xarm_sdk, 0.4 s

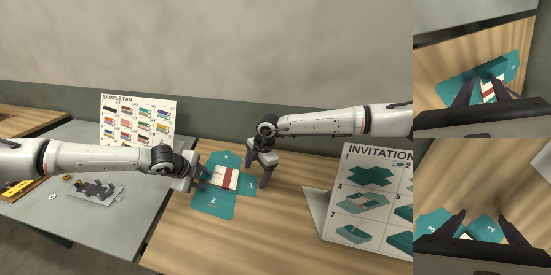R 482 -308 14, 3 -5 -100, -100 -9 -3, 100. L 496 -93 31, 26 -51 -82, 74 -44 51, 50. Base. Camera 152 -19 501, 79 -18 -59, -22 -97 0
right.set_servo_cartesian([481.9, -308.2, 14.1, -178.5, -3.2, -84.9])
right.set_gripper_position(663)
left.set_servo_cartesian([495.5, -92.8, 31.1, 148.1, 15.0, 50.0])
left.set_gripper_position(329)
base.move(0.0, 0.0, 0.0)

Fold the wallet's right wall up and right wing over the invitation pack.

right.set_servo_cartesian([488.3, -299.9, 14.8, -178.2, -2.7, -85.4])
right.set_gripper_position(662)
left.set_servo_cartesian([496.7, -93.2, 19.3, 148.2, 15.0, 50.1])
left.set_gripper_position(333)
